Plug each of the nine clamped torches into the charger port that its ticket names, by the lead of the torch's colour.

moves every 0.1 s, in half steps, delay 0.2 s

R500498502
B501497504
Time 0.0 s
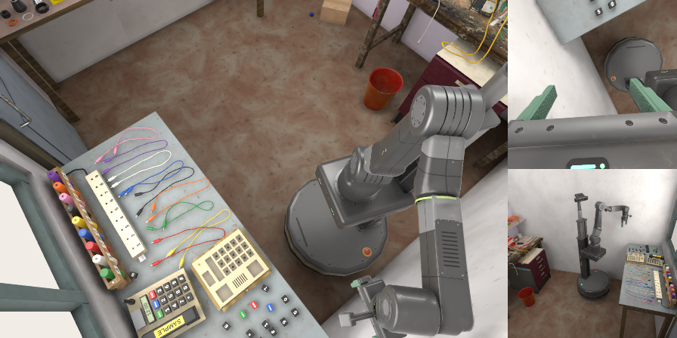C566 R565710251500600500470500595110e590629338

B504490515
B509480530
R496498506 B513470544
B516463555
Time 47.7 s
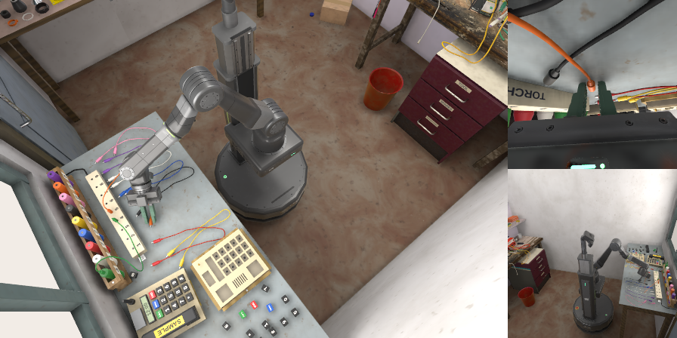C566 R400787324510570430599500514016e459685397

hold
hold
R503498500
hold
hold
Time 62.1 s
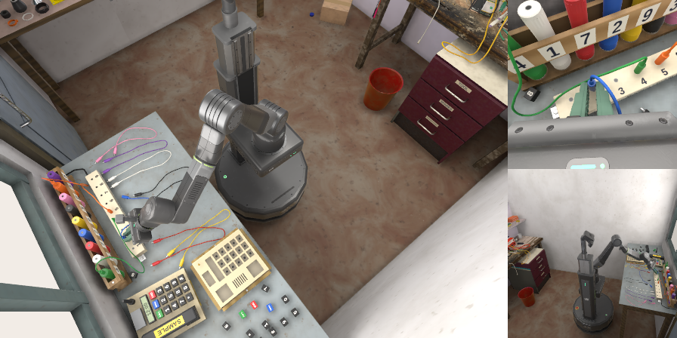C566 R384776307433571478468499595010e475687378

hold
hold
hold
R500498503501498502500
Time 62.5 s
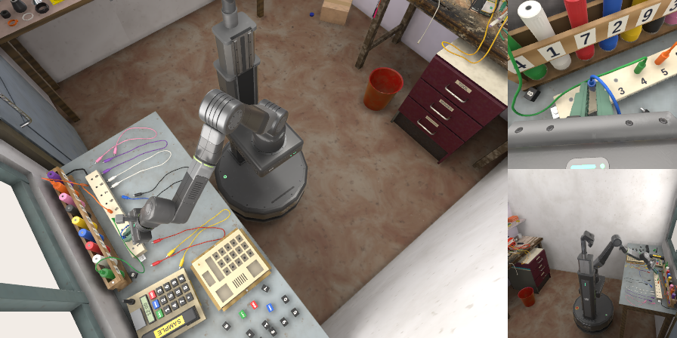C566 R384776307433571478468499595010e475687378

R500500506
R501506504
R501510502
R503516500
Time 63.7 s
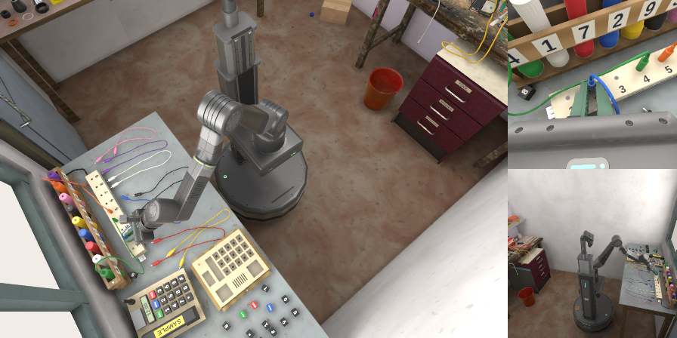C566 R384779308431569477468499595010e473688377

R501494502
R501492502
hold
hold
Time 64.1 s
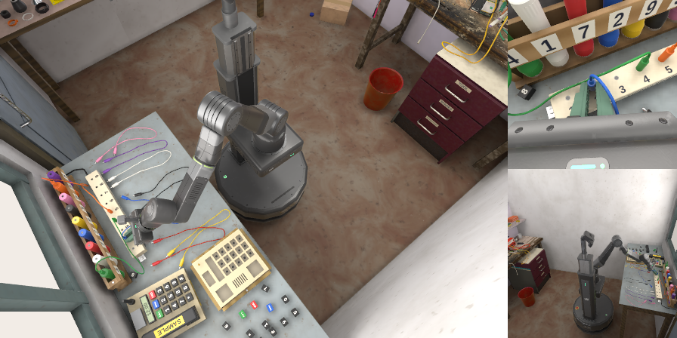C566 R384779308433571478468498595010e474688377

hold
R501498502500500500500
hold
hold
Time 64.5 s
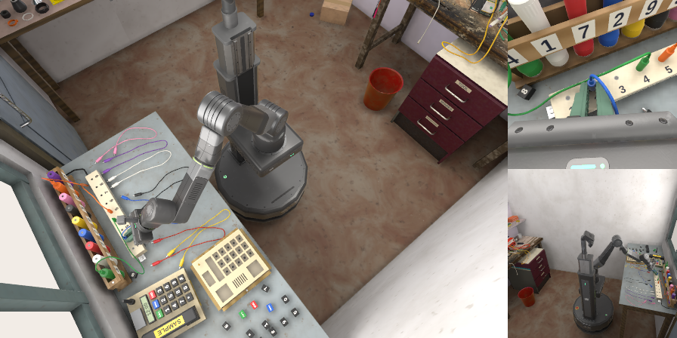C566 R384779308433571478468499595010e474688377

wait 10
R501498502500500500511
hold
hold
hold
R507494502
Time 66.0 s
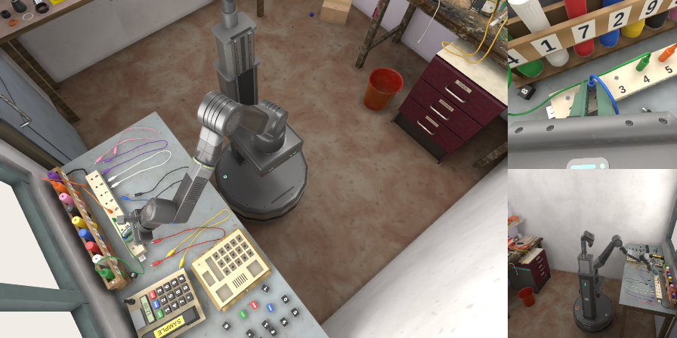C566 R384779308433571478467499595021e474688377

R518484506500498503500
R537472513500494503500
R562458523503490500500
R579450527508484503500
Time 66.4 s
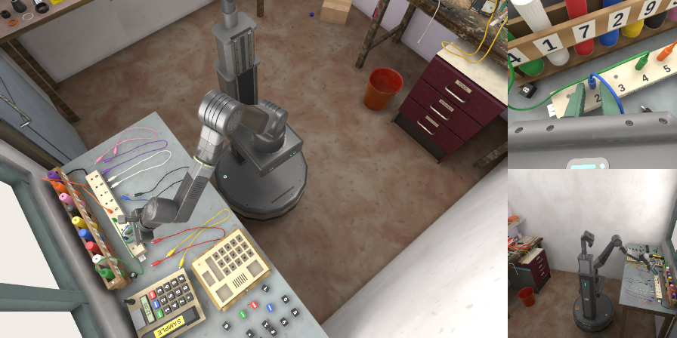C566 R386777308433571477466498594021e477685380

R586450529514476507500
R576460530523470509500
R550474528536464511500
R523490530550458515500
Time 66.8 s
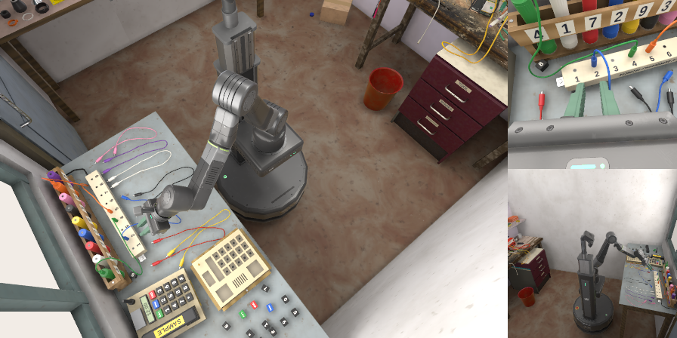C566 R403767314434570473453489588021e489675392

R501498538565450521500
R486502546575442523500
R475506548579440519500
R469510550581442515500
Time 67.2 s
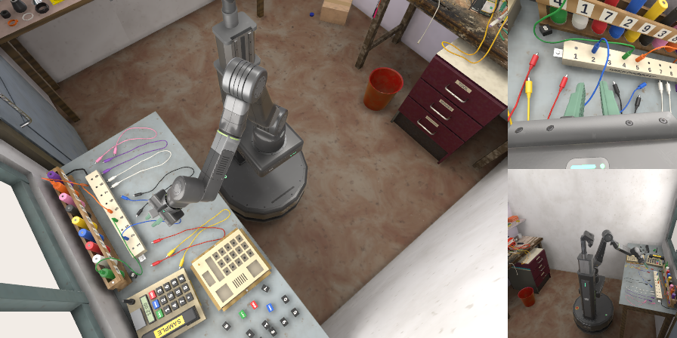C566 R407765322433571480431451554021e491674396

R466510550583442511500
R463512550583442508500
R459516548585442504500
R455520546584442499500
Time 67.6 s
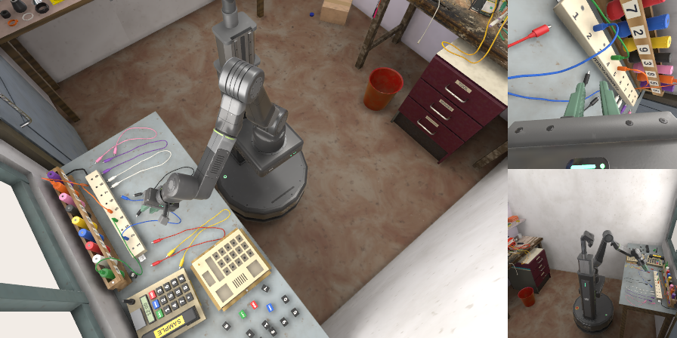C566 R400767332432573494429432483021e487675394

R451526544583442492500
R447532540579448491500
R442538531569456488500
R449536520553466489500
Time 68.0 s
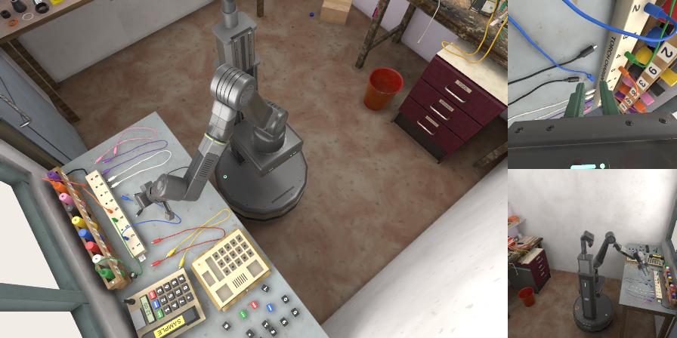C566 R389772342433574511449466421021e479679389

R465528511532480491500
R481516506515490495500
R491506502
hold
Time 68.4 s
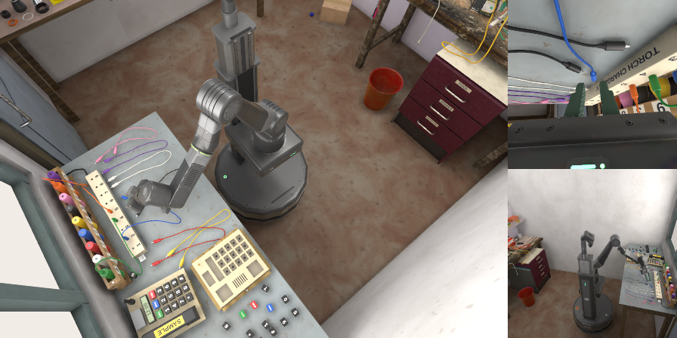C566 R379780346436573522467499406021e472685384

hold
R494500502501500502495
R485504505503502503500
R478510508501504504500
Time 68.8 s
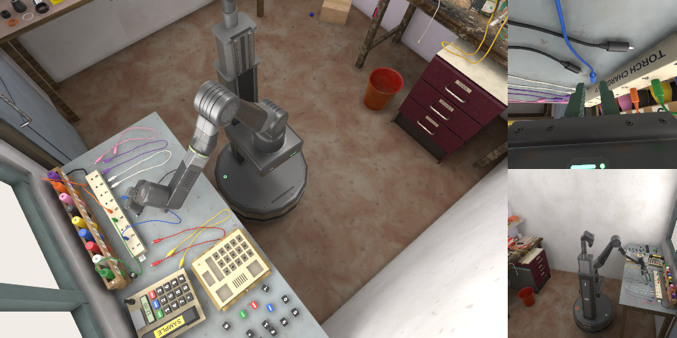C566 R378780346435573522468500405021e471685384

R475514508500504503500
R475518508500504503500
R480520507
R488520505501502502500
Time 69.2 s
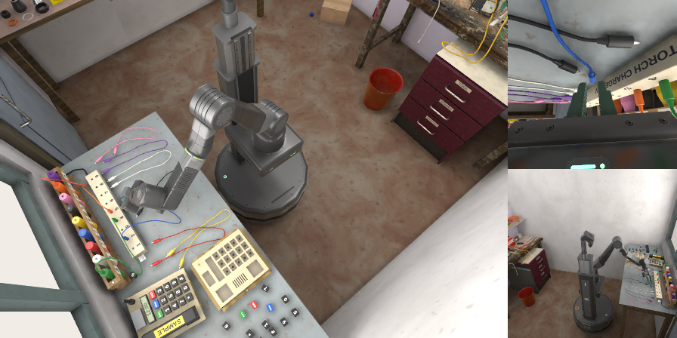C566 R372783348434571524465500406016e467688382

R495514504
R500508503
R501504502
hold
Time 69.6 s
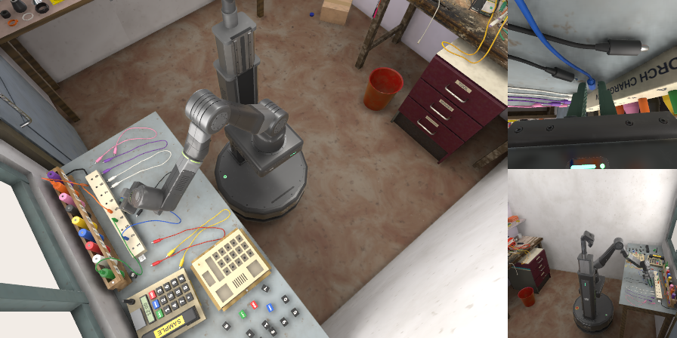C566 R370787349434571525464500407016e464690381

hold
R503498500500500500484
hold
hold
hold
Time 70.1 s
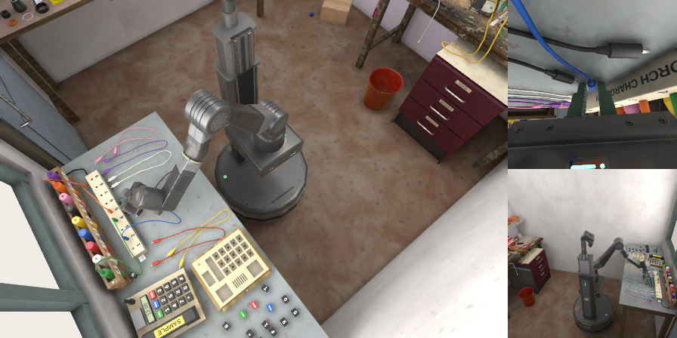C566 R370787348434571525464500407016e464690380

hold
hold
R501486502497500503500
R504470502491504505500
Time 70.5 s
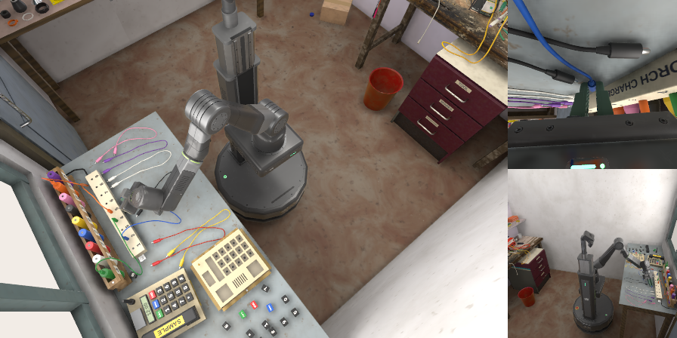C566 R370787348434571525464500407010e464690380

R513448502477512504500
R523432502463522503500
R528426499448534500500
R528428492435544498500
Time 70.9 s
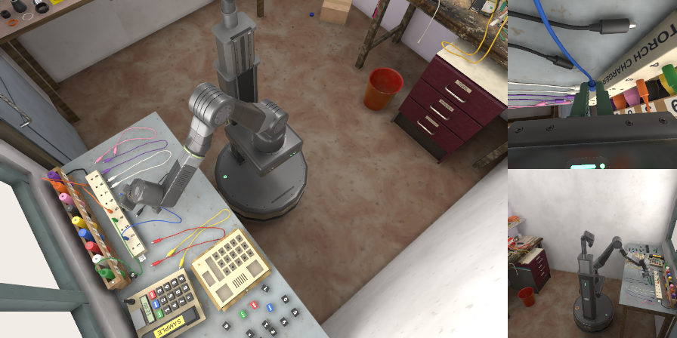C566 R373777349434573519456484412010e470684386

R520436480428550493500
R510444468424552491500
R502450459424552488500
R499452456423552484500
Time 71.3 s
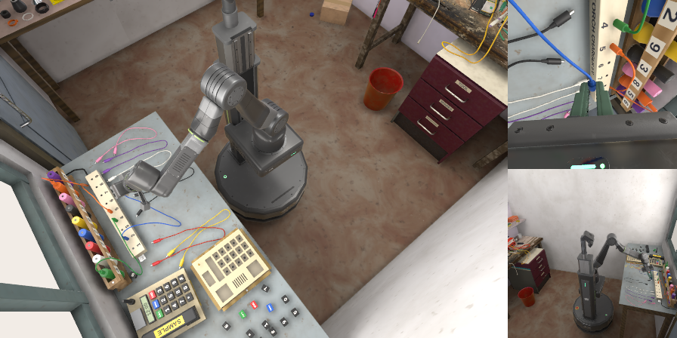C566 R377765346440580504432452445010e476679393

R495454451425552480500
R490456448425552477500
R482460442427550473500
R472462437430548470500
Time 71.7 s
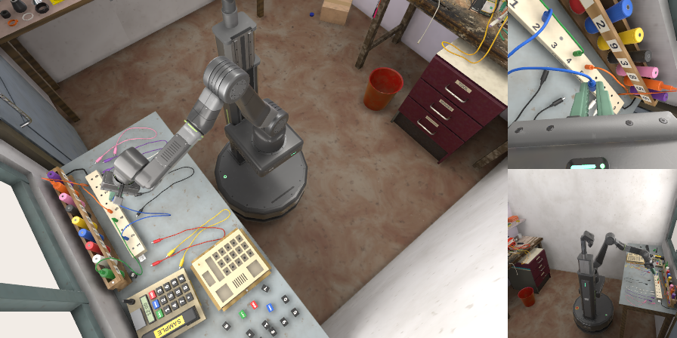C566 R375753334448582476414451516010e478676398

R456472430437542472500
R441486424446534477500
R436500428460524484500
R441508440472514492500
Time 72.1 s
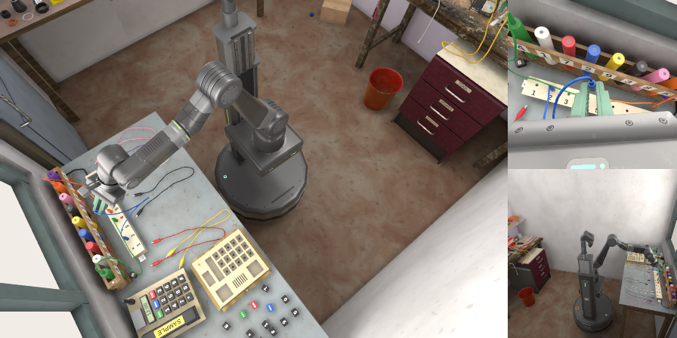C566 R365748318453575454421487559010e470681393

R458512460485508497500
R475510477
R491504489498500501500
hold
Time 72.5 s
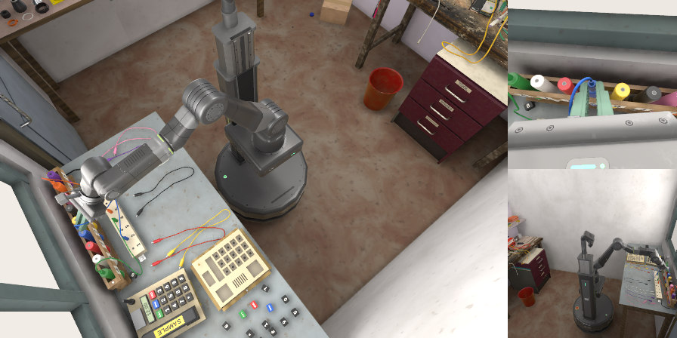C566 R355750308452571447425499566010e461689387

hold
hold
hold
hold
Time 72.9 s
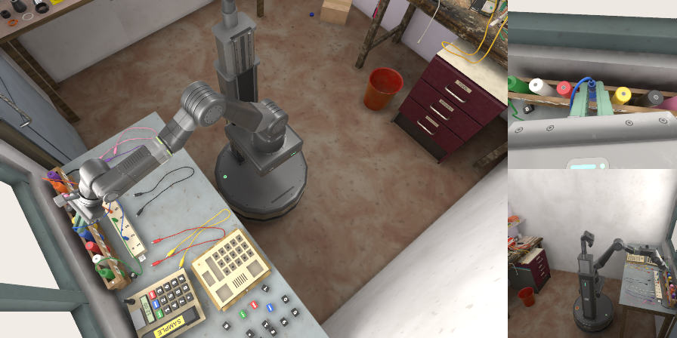C566 R355750308452570447425499566010e461689386

hold
R503500500
R503504500497502500500
R503508500
R503510500
R503516500
R503522500
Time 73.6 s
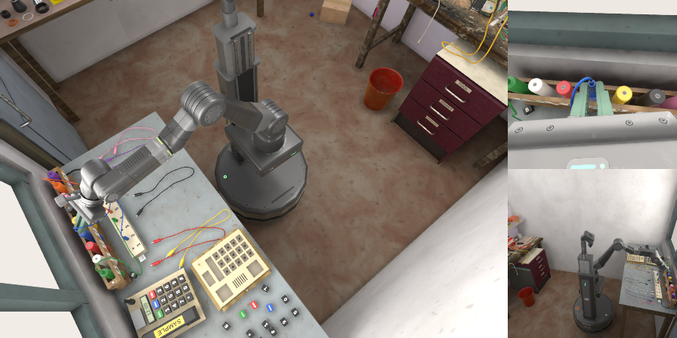C566 R355752308452570447426500567010e461689386

R503528500
R501532502
R501536502
R503536500
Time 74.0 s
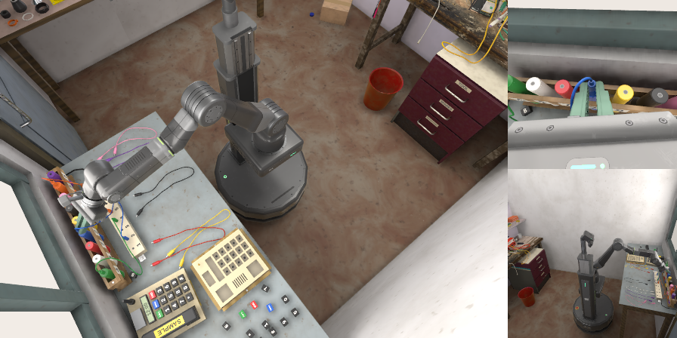C566 R355753308451568445426499567010e461689386

R503524500
R503512500
R503504500
R503494500
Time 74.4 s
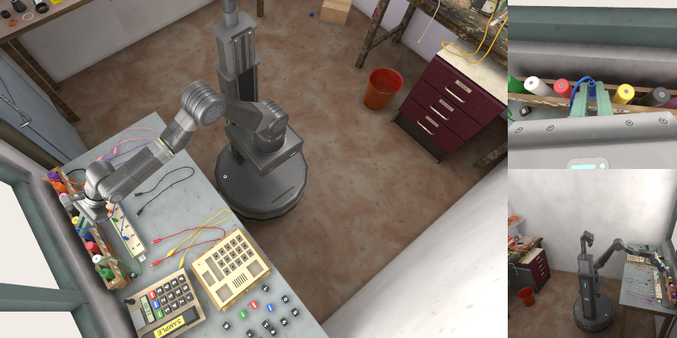C566 R355754308451568445426500567010e461689386

hold
hold
R503492503500500500511
hold
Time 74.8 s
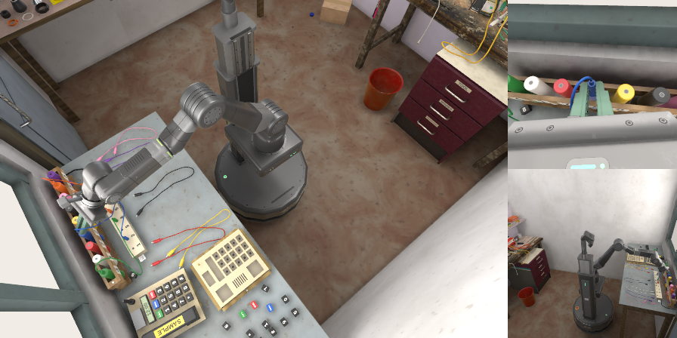C566 R355754308452570447426500567010e460690386

hold
hold
R504494502
hold
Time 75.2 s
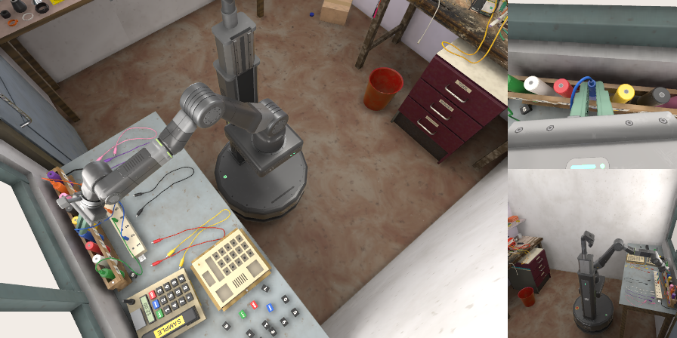C566 R355754308452570447426500567021e461689386

R503500500
R511494509
R521488522
R538478541500502497500
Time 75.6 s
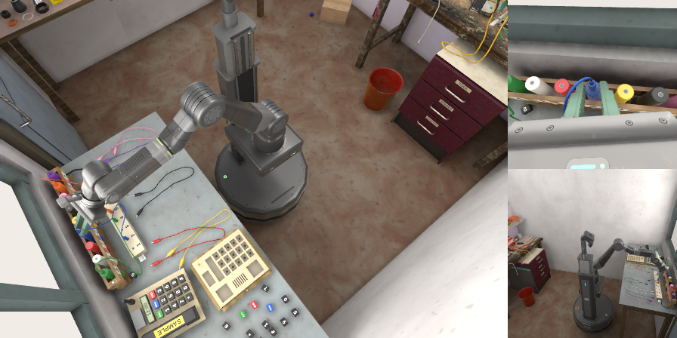C566 R355753308452570447426500567021e461689387

R555472561499506493500
R571470576495512488500
R578474586490518482500
R577484581479532473500
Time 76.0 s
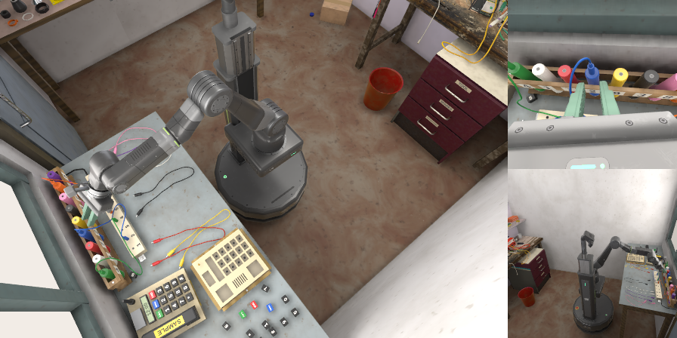C566 R365749319453571448428503569021e471679397

R568498571470544462500
R555514553463554453500
R542524537455562447500
R535528525452566444500
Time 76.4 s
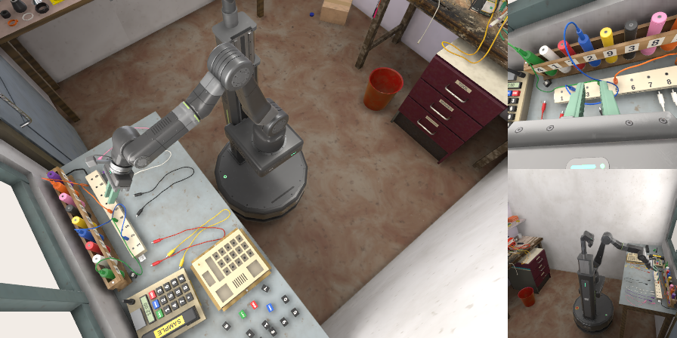C566 R380746335455572447453531582021e484671409

R531526521453566442500
R527528516453566442500
R524530513455566441500
R522532510455566441500
